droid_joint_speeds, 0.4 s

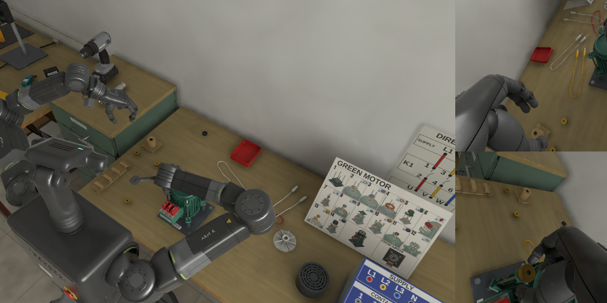R joints 114 29 -104 129 67 -56 66, 362 12 195, 0 0 -100, 71 70 0, 20, tips 15 22 124, 15 71 125, 7 44 74, -10 40 66, -21 39 60. L joints 114 68 -77 114 101 -79 14, 421 251 351, 1 0 -100, -81 58 0, 42, tips 15 -18 124, 24 -75 125, 6 -76 126, -10 -40 66, -21 -39 59. Torso joints 262. Base. Camera -146 -537 1225, 57 34 -75, 56 -83 5

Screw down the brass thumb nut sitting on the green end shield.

[0.00, 0.04, 0.02, 0.11, -0.02, -0.05, 0.07, 0.79, 0.000, 0.000, 0.000, 0.000, 0.000, 0.000, 0.000, 0.000, 0.000, 0.000, 0.000, 0.000, 0.000, 0.000, 0.000, 0.00, -0.01, 0.00, 0.00, 0.00, 0.00, 0.01, 0.56, 0.000, 0.000, 0.000, 0.000, 0.000, 0.000, 0.000, 0.000, 0.000, 0.000, 0.000, 0.000, 0.000, 0.000, 0.000, 0.000, 0.000, 0.000, 0.000]
